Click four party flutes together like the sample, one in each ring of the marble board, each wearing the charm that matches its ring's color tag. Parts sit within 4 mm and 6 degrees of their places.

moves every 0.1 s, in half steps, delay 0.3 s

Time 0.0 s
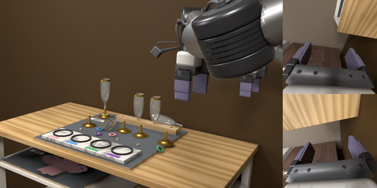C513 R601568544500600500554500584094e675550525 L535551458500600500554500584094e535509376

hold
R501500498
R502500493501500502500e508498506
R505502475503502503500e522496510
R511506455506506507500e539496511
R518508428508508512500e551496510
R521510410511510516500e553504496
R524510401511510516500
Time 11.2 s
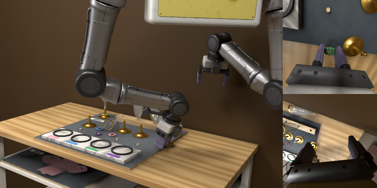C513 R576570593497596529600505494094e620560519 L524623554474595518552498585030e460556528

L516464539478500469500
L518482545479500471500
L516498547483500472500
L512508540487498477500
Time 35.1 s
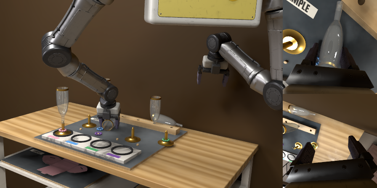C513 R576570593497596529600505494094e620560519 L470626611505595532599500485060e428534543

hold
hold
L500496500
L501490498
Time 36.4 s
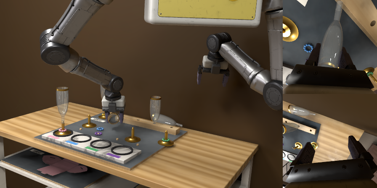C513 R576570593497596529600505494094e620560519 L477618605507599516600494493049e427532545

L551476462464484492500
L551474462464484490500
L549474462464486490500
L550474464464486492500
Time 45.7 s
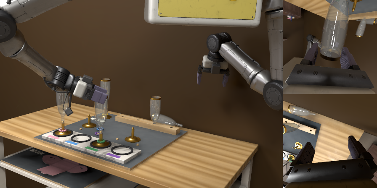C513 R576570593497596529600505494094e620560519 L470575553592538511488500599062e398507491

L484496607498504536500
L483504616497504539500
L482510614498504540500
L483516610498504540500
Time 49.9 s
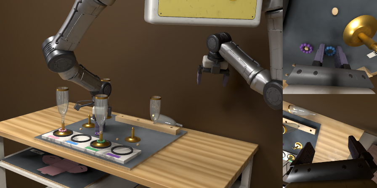C513 R576570593497596529600505494094e620560519 L459628602500600500503500600030e431538540

L479438519
L470430526
L464438534e471466513
L457456538
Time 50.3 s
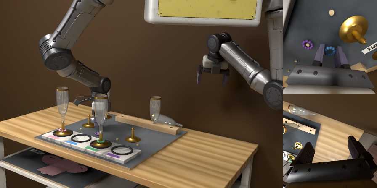C513 R576570593497596529600505494094e620560519 L458622604500600500503500600030e428536540

L456480540
L460500535
L476508524
L487506512
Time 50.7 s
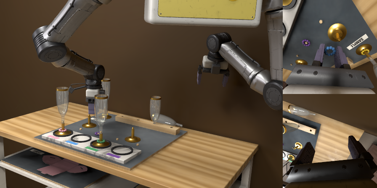C513 R576570593497596529600505494094e620560519 L450610611500600500503500600030e423530542

hold
hold
hold
L500504500
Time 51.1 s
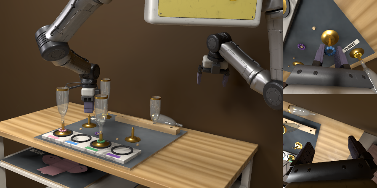C513 R576570593497596529600505494094e620560519 L445611615500600500503500600030e424529545

L500510500499500498500
L500524500
L500538500
L502550499
L500554500
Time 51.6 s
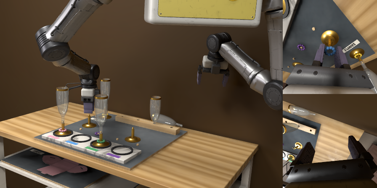C513 R576570593497596529600505494094e620560519 L445612615500600500503500600030e425529545

L500542500
L501526502500500500512
L499512502
hold
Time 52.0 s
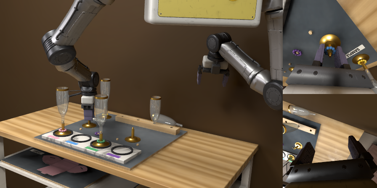C513 R576570593497596529600505494094e620560519 L445620615501600499503501600030e430533547

L500502500
hold
hold
hold
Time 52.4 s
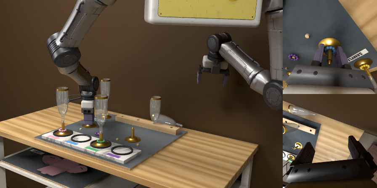C513 R576570593497596529600505494094e620560519 L445625616501600499503501600037e433535548

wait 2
L500494500
L499486498
L499466496
L502446491500498500500e457474484
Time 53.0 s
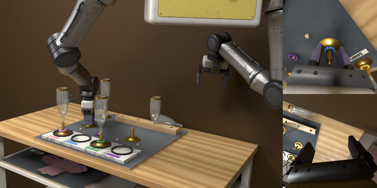C513 R576570593497596529600505494094e620560519 L445626616501600499503501600042e433535548

L510432478
L518434463500496500500
L529464443500494500500
L537498428500492500500
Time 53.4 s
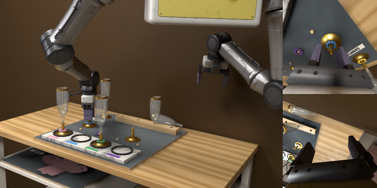C513 R576570593497596529600505494094e620560519 L446617614501600500502500600042e428532546

L543532420500492500500
L541548421500492500500
L536550431500494500500
L529542443500496500500
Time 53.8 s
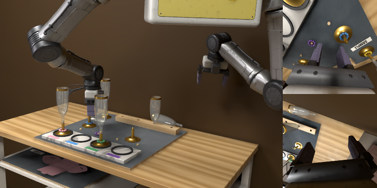C513 R576570593497596529600505494094e620560519 L452612602500600500498500600042e420529538

L519526465500496500500e502508487
L509514483
hold
hold
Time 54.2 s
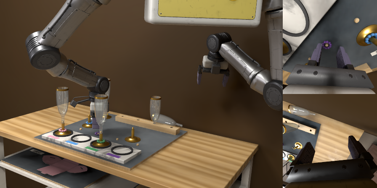C513 R576570593497596529600505494094e620560519 L459621589500600500494500600042e420534529

L502500499
hold
hold
L500504500
L500510500
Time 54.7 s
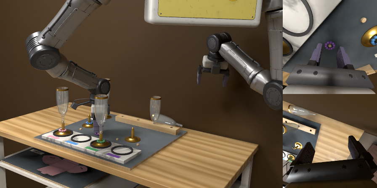C513 R576570593497596529600505494094e620560519 L459622588500600500493500600042e420534529

L500522500
L500528500
L502524499
L500516500500500500483
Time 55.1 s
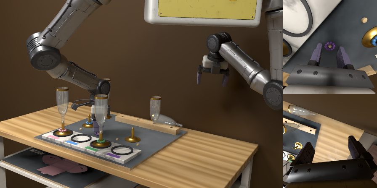C513 R576570593497596529600505494094e620560519 L459623588500600500493500600042e421534529

L498508501
L500504500
hold
hold
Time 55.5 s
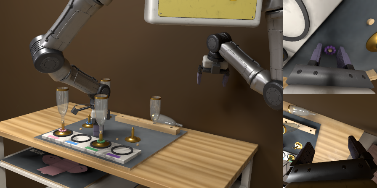C513 R576570593497596529600505494094e620560519 L459628588500600500493500600042e423537529

hold
hold
hold
hold
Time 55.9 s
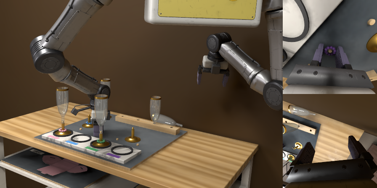C513 R576570593497596529600505494094e620560519 L459628588500600500493500600031e424537530

L500496500500502500495
L502490499
L511474497500506500500
L523458493500512500500
L540442488500522500500
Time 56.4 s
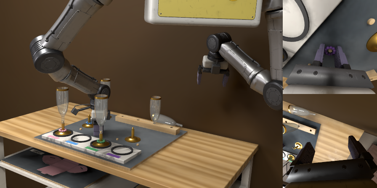C513 R576570593497596529600505494094e620560519 L460628588500600500494500600030e424537529

L557436483500530500500
L575446477500534500500
L584464473498536501500e512504517
L591482470498536501500e525516522
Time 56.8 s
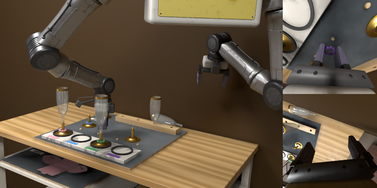C513 R576570593497596529600505494094e620560519 L466618586500600501505499600030e421534529

L596492471499534498500e535524521
L588500473499530498500e541526517
L573500478500524500500e536522514
L546500486500516500500e524514510
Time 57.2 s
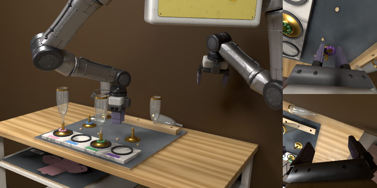C513 R576570593497596529600505494094e620560519 L483611580500600500530500595030e423535532

L523500493500508500500
hold
hold
hold
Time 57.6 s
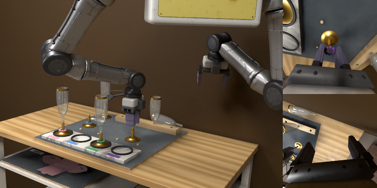C513 R576570593497596529600505494094e620560519 L496611576500600500544500590030e430540535

L500504500
L500510500
L500524500499500498500
L500538500
L502550499
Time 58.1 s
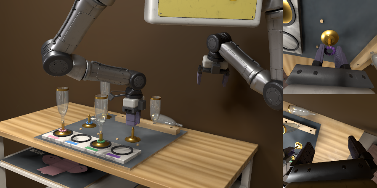C513 R576570593497596529600505494094e620560519 L496612576500600500544500590030e430540535

L502554499
L499544498
L500526500502500499512
L500512500
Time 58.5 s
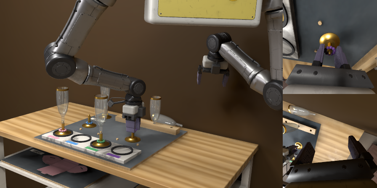C513 R576570593497596529600505494094e620560519 L496620576501600499544500590030e433542534

L498506501
hold
L500500500
hold
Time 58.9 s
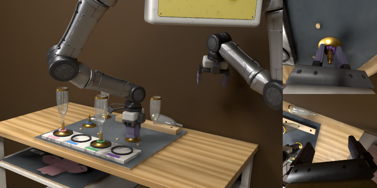C513 R576570593497596529600505494094e620560519 L496625576501600500545499590030e436544533

hold
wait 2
L500496500
L500488500
L501466502e486486508
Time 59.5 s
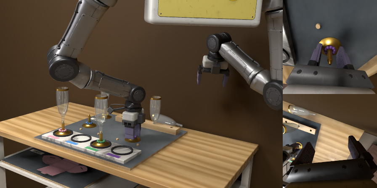C513 R576570593497596529600505494094e620560519 L496625576501600500545499590042e436544533

L502444506e481482514
L510424518498498501500e483482520
L517416528498496501520e494484527
L525414542500494500500e505486536
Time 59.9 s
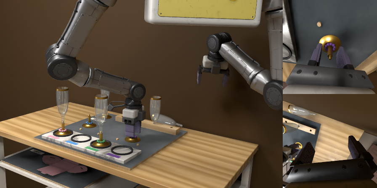C513 R576570593497596529600505494094e620560519 L497621576501600500545499590042e434543534

L530416550500492500500e513488542
L535416552500492500500e521490548
L537420554500492500500e528488550
L539432559501492502500
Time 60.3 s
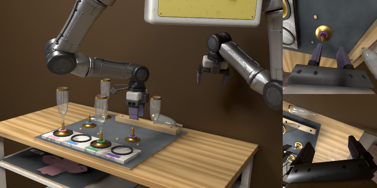C513 R576570593497596529600505494094e620560519 L500604583501600500542500591042e432539539

L540452563501492502500
L545476572498492501500
L548496577500494500500
L547508573500494500500
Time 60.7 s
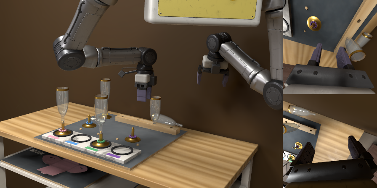C513 R576570593497596529600505494094e620560519 L508588594500600500536500593047e438537549

L539512559
L524508539500496500500
L512504519
hold
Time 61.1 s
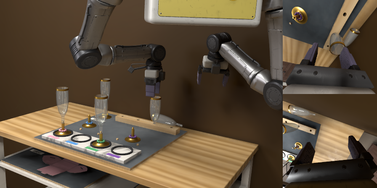C513 R576570593497596529600504494094e620560519 L517588609500600499532501595062e451537559

hold
hold
hold
L500506500
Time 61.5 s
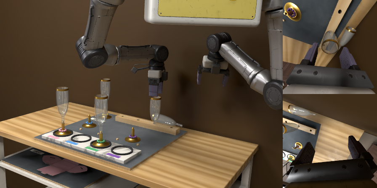C513 R576570593497596529600505494094e620560519 L520588613500600499531501595062e456537562

L500514500
L502530499e504504499
L502542499e508506498
L501550502
L500552500
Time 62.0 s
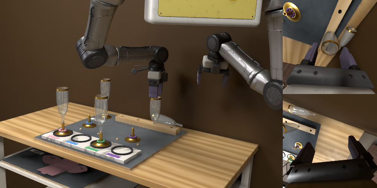C513 R576570593497596529600505494094e620560519 L520590613500600499531500595062e456537562

L500542500502500499500
L500526500502500499477
L498510501
L500504500
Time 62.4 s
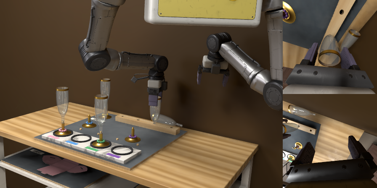C513 R576570593497596529600505494094e620560519 L520601613500600499531500595062e459539561

hold
hold
hold
hold
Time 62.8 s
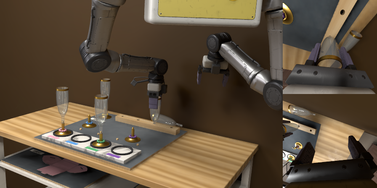C513 R576570593497596529600505494094e620560519 L520603613500600500531500595049e459540560

L500498500
L500490500
L500472500
L500454500
L496440495
L488438483e468484503
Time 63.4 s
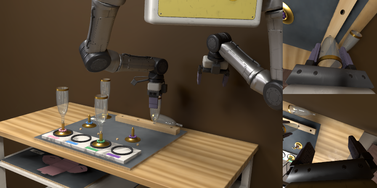C513 R576570593497596529600505494094e620560519 L520602613500600500531500595049e459540560

L473452460
L458472437
L447490416
L441498407
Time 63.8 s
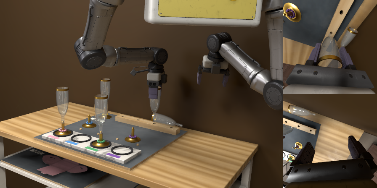C513 R576570593497596529600505494094e620560519 L518590611500600501531499595049e455538561

L438502404e422496434
L438502406e424488435
L445502416
L456502432
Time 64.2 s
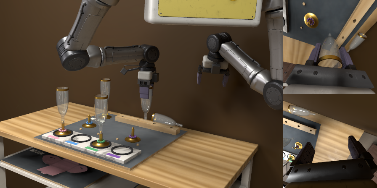C513 R576570593497596529600505494094e620560519 L507587594500600501531499595049e441538551

L475502458
L487502479
hold
hold
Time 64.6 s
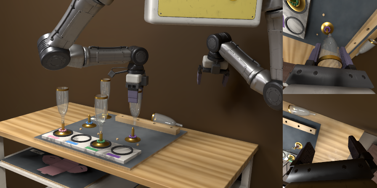C513 R576570593497596529600505494094e620560519 L497588578500600500531499595049e427535538

hold
hold
L500504500
L498508501
L500514500
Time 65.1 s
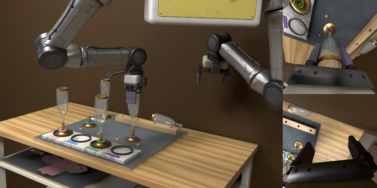C513 R576570593497596529600505494094e620560519 L496588576500600500531500595049e425535536

L500520500
L500522500
L500522500
L500520500501500502500
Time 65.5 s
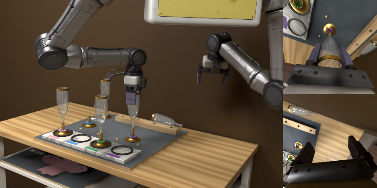C513 R576570593497596529600505494094e620560519 L496589576500600500531500595049e425535536

L499524498501500502500
L499524498
hold
hold
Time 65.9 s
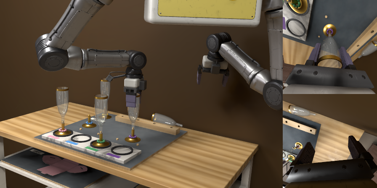C513 R576570593497596529600505494094e620560519 L496591577500600500531500595049e426536536

L499520498
L499514496
L497500490
L494482481
L489466457e475484485
L485456438e463478474
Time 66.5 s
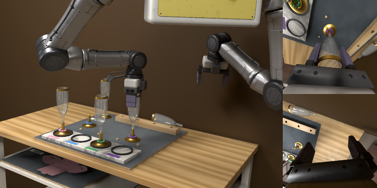C513 R576570593497596529600505494094e620560519 L496592577500600500531500595049e426536536

L479464417e460478458
L478476406e459480448
L476492401e461480441
L477504403e467480439
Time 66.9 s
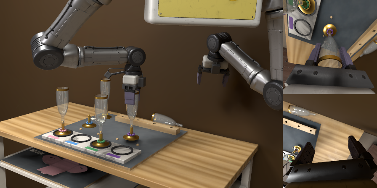C513 R576570593497596529600505494094e620560519 L494586569500600500531500595049e422534532

L480512414
L486512431
L491508457
L496504478
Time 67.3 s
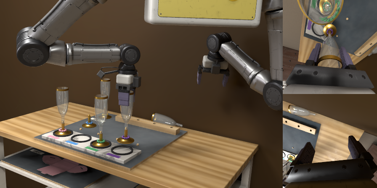C513 R576570593497596529600505494094e620560519 L489583549499600500531500595049e414530520

L498502492
hold
hold
hold
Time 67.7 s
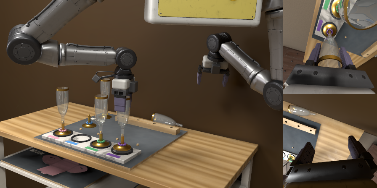C513 R576570593497596529600505494094e620560519 L487585539500600500531500595049e411528513

L501502502
L501506502
L500510500
L500514500
L500512500499500498500
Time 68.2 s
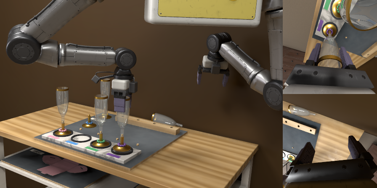C513 R576570593497596529600505494094e620560519 L487586539499600500531500595049e411527513

L500508500
hold
L500502500
hold
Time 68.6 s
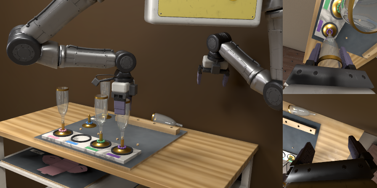C513 R576570593497596529600505494094e620560519 L487588539500600500531500595049e411528513

hold
L500502500500500500513
hold
hold
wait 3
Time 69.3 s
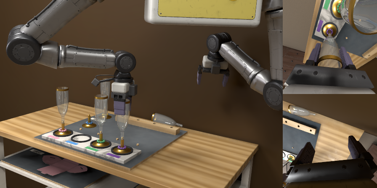C513 R576570593497596529600505494094e620560519 L487588539500600500531500595053e411528513

L502500499
L506498498
L523494493
L545488484
L569484479e552552514
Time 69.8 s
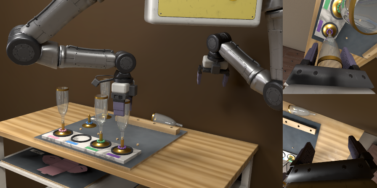C513 R576570593497596529600505494094e620560519 L487588539500600500531500595062e411528513

L585482477e570564517
L584486489502502501500e575564519
L572496512506502500500e568550523
L550510548510502499490e548530534
